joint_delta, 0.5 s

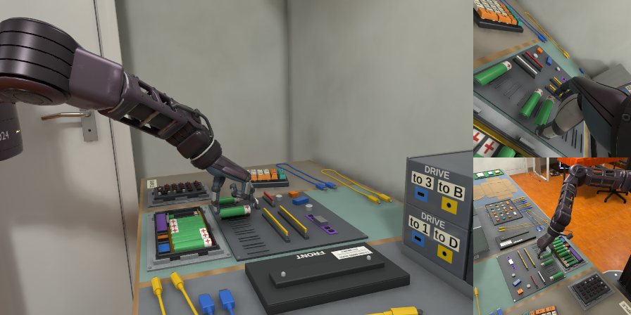R joints 97 38 -119 94 56 -45 71, 588 -133 38, 0 0 -100, 99 11 0, 41, tips 13 3 105, 13 75 105, 5 37 57, -8 34 51, -17 33 46. Torso joints 599. Base. Camera 512 -794 290, 12 97 -22, 99 -14 -5

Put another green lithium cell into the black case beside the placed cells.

R518553506746388359669485t501514500i501487500m500500497r500500498l500500498 T499 B500500500
